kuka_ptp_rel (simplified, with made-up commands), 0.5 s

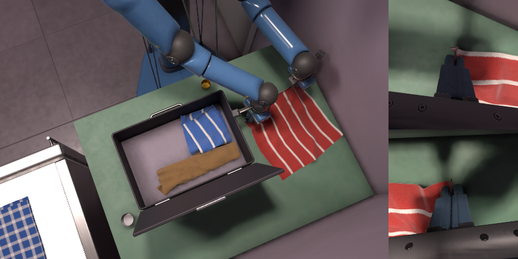R joints -47 26 50 -7 -78 -51, 430 118 15, 6 -11 -99, -98 -17 -4, 5. L joints 14 -8 99 -12 -88 -93, 374 338 42, 0 21 -98, 98 19 4, 2. Torso joints 774. Base. Camera 674 -210 1339, -21 8 -97, 37 93 0

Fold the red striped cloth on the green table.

R: PTP_REL {A1 0.24, A2 0.27, A3 0.18, A4 0.01, A5 -0.38, A6 -0.29}
R: GRIP(6.6)
L: GRIP(0.5)
